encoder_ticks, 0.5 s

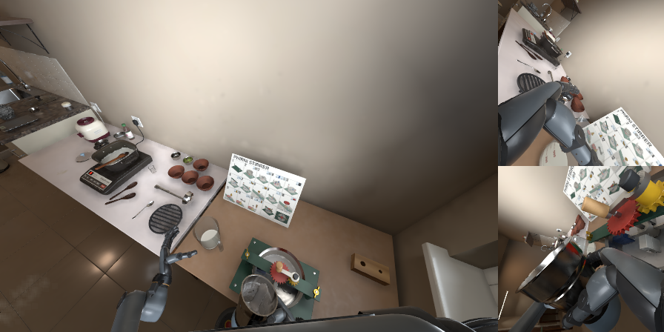R joints -25 42 -66 92 13 40 100, 172 -20 190, -1 99 16, 91 7 -42, 89, tips 15 -10 122, 28 96 125, 6 94 125, -17 92 121. L joints -29 5 9 86 140 -40 -47, 410 240 185, 68 -73 -4, -73 -68 2, 96, tips 17 26 116, 30 -119 116, 6 -120 117, -19 -119 114. Torso joints 898. Base. Head -4 46. Camera 131 -6 894, 69 -5 -72, -7 -100 0
1762,2525,1301,3098,2195,2506,3191,89,15,-10,122,28,96,125,6,94,125,-17,92,121,1723,2109,2156,3023,3644,1593,1514,96,17,26,116,30,-119,116,6,-120,117,-19,-119,114,898,0,0,2048,2001,2571

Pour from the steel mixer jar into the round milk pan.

1679,2534,1409,3179,2134,2423,3001,73,18,21,127,27,78,126,6,74,123,-17,88,121,1722,2109,2156,3023,3644,1593,1514,96,17,26,116,31,-118,117,6,-120,117,-20,-119,114,898,0,0,2048,2000,2571
